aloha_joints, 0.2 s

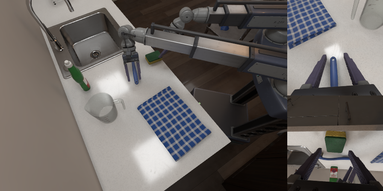R joints -11 77 56 19 -56 -32, 691 18 977, 49 37 -79, -60 80 0, 80. L joints -4 193 193 -30 -106 -65, 776 237 967, -24 50 -83, 90 43 0, 51. Torso joints 676. Camera 604 637 1623, 13 -42 -90, -97 -25 -2
[-0.068, 0.193, 0.193, -0.532, -1.850, -1.136, 0.64, -0.188, 0.077, 0.056, 0.332, -0.985, -0.560, 1.00, 0.676]

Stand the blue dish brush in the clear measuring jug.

[-0.117, 0.201, 0.201, -0.506, -1.876, -1.103, 0.64, -0.188, 0.077, 0.056, 0.333, -0.985, -0.560, 1.00, 0.676]
